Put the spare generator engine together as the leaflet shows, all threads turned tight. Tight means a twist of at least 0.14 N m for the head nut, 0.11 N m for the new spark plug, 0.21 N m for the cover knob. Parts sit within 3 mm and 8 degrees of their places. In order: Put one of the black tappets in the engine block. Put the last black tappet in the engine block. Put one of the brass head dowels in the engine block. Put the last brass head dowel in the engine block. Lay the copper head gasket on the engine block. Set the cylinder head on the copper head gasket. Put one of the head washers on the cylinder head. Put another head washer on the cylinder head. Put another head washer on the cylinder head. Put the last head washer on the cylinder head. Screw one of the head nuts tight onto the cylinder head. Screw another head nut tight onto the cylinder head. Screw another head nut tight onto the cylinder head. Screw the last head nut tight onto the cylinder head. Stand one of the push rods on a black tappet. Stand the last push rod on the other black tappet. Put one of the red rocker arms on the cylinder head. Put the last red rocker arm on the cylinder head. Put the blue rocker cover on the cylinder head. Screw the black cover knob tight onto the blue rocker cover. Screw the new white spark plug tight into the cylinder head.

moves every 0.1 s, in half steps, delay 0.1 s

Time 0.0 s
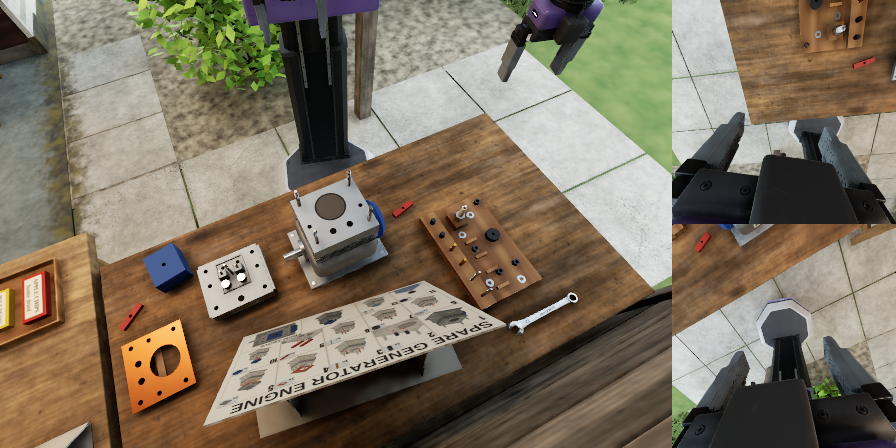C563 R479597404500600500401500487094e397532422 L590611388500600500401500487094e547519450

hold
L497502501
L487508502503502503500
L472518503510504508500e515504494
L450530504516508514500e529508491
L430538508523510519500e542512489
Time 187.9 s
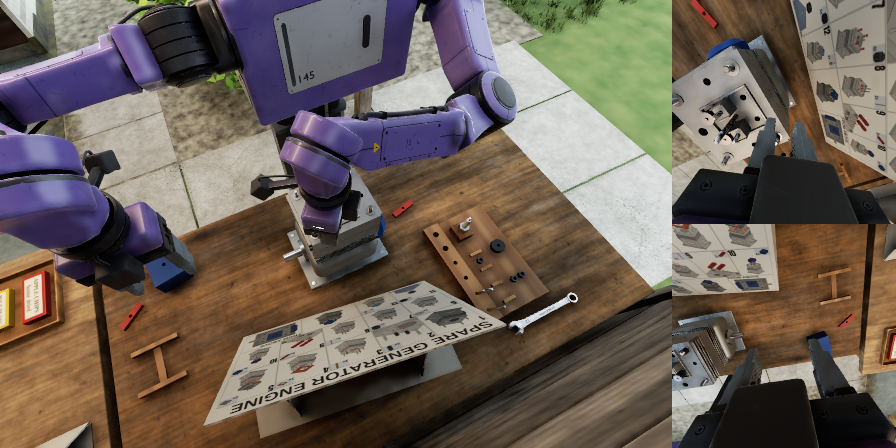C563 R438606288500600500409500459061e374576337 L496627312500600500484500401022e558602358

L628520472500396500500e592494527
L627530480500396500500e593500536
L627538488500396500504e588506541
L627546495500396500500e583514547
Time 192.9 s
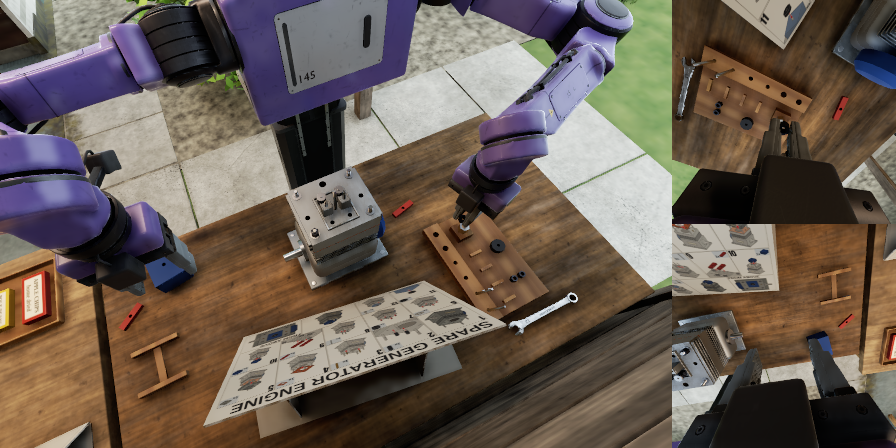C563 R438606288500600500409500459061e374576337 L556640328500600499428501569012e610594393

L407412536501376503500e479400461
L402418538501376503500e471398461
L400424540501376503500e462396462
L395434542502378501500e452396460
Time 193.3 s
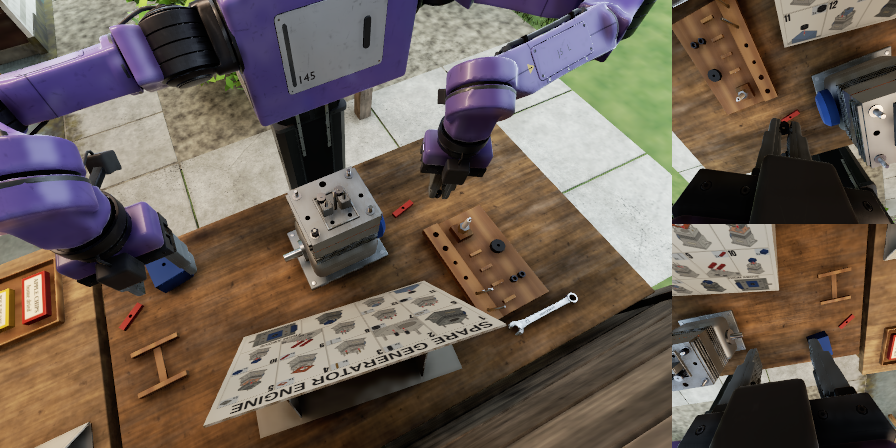C563 R438606288500600500409500459061e374577337 L541626334500600499400500504012e607578386

L390446545502378501500e443392463
L383462545500378500500e431400461
L381478546499378502500e417388471
L381500546499380502500e396370483
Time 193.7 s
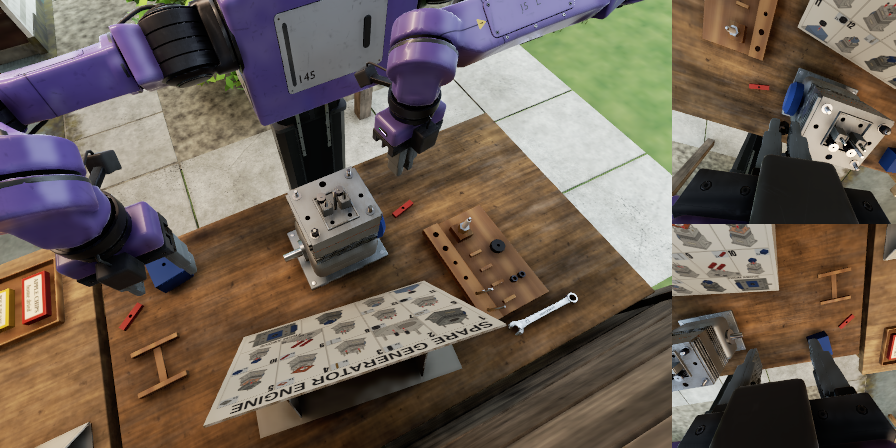C563 R438606288500600500409500459061e374576337 L522617341501600500422501438012e598560380

L390518543499384502500e377356502
L414532534499404502500e382378510
L442536522499426502500e399406518
L471526509499456502500e435444516
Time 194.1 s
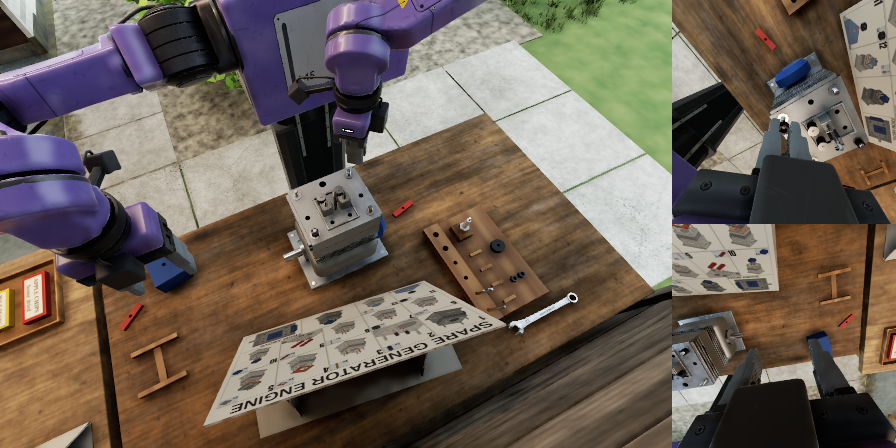C563 R438606288500600500409500459061e374576337 L505620348501600500474500403012e579538378

L490514503e466472512
Le490492505
hold
hold
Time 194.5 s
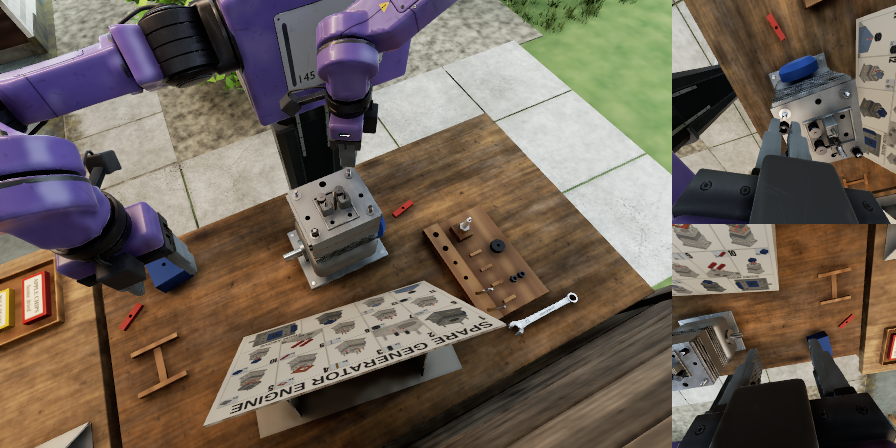C563 R438606288500600500409500459061e374577337 L502623349500600500488500401012e571531380

L498500499
L498504499
L501514498e490496499
L501520498e485494499
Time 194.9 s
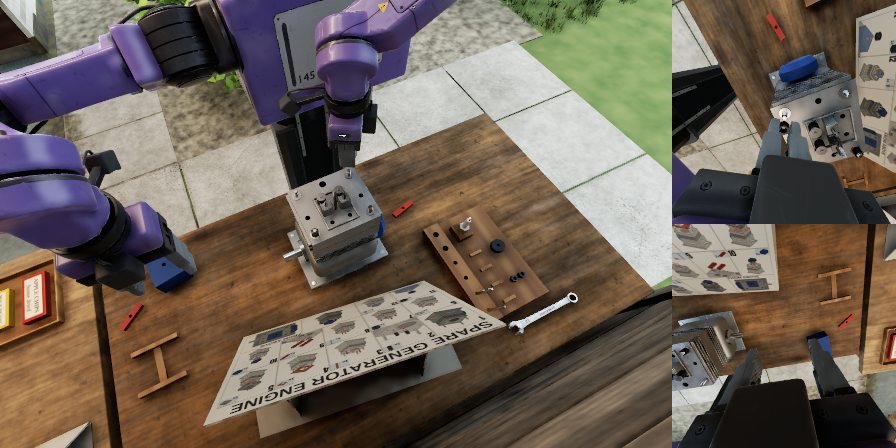C563 R438606288500600500409500459061e374576337 L502623349500600500487500401012e571531380

L501524498e481492500
L498522499e481492500
L500522500e480492502
L500520500e480492502
